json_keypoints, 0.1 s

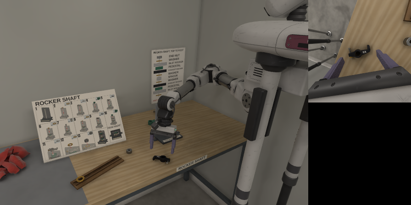R 470 311 65, -14 16 -98, 74 67 0, 96. Base. Camera -278 735 654, 83 -42 -38, -45 -89 1
{"arm": {"points": [486.4, 292.0, 182.7, 426.9, 272.1, 65.2, 512.5, 349.7, 65.5]}, "base": [0.0, 0.0, 0.000]}

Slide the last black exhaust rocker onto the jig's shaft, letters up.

{"arm": {"points": [484.8, 292.7, 177.7, 425.2, 273.2, 60.1, 511.3, 350.3, 60.5]}}
